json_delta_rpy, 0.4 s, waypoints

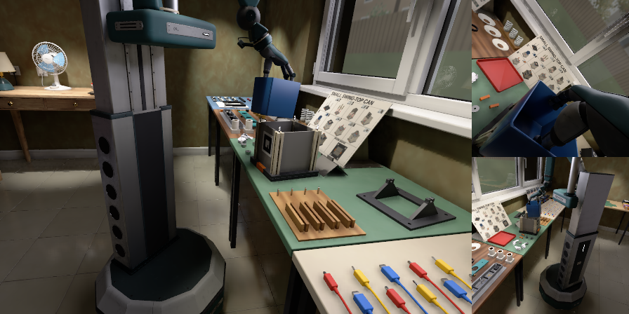R 343 260 1016, 11 -7 -99, 64 77 1, 69, tips 16 13 125, 24 98 126, 6 97 126. Base. Camera 695 -595 1095, -47 80 -36, 85 52 5

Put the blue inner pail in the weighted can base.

{"arm": {"position": {"x": 2.9, "y": 0.2, "z": -0.7}, "rotation": {"roll": -0.2, "pitch": 0.1, "yaw": -0.1}, "grip": 1.00, "thumb": {"thumb_x": 1.1, "thumb_y": -29.1, "thumb_z": -5.6}, "index": {"index_x": 0.0, "index_y": 0.2, "index_z": 0.0}, "middle": {"middle_x": -1.7, "middle_y": 33.7, "middle_z": -11.1}}}
